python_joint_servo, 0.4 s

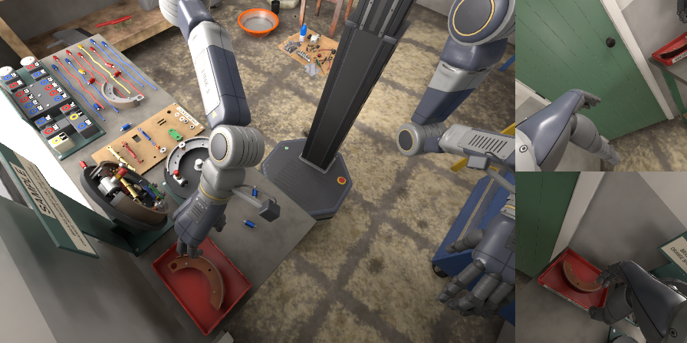R joints 4 90 -110 57 63 -59 76, 658 -11 120, 0 0 -100, 99 -14 0, 46, tips 15 16 125, 24 77 126, 6 77 126, -10 40 66, -21 39 60. L joints 58 17 -12 114 39 -86 -32, 443 405 163, 29 0 -96, -96 0 -29, 96, tips 15 12 123, 21 -106 124, 4 -106 125, -13 -107 122, -28 -104 102. Torso joints 602. Base. Camera 700 138 640, -40 -27 -88, -59 81 2
right.servo_j([0.064, 1.567, -1.918, 0.995, 1.101, -1.024, 1.329])
right.gripper.move(0.046)
right.move_thumb(0.015, 0.016, 0.125)
right.move_index(0.024, 0.077, 0.126)
right.move_middle(0.006, 0.077, 0.126)
right.move_ring(-0.010, 0.040, 0.066)
right.move_little(-0.021, 0.039, 0.060)
left.servo_j([1.008, 0.297, -0.201, 1.984, 0.676, -1.502, -0.556])
left.gripper.move(0.096)
left.move_thumb(0.015, 0.012, 0.123)
left.move_index(0.021, -0.106, 0.124)
left.move_middle(0.004, -0.106, 0.125)
left.move_ring(-0.013, -0.107, 0.122)
left.move_little(-0.028, -0.104, 0.102)
torso.move(0.602)
base.move(0.000, 0.000, 0.000)

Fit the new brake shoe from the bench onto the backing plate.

right.servo_j([0.320, 1.660, -1.966, 1.500, 0.992, -1.091, 1.587])
left.servo_j([1.008, 0.298, -0.202, 1.984, 0.674, -1.502, -0.554])
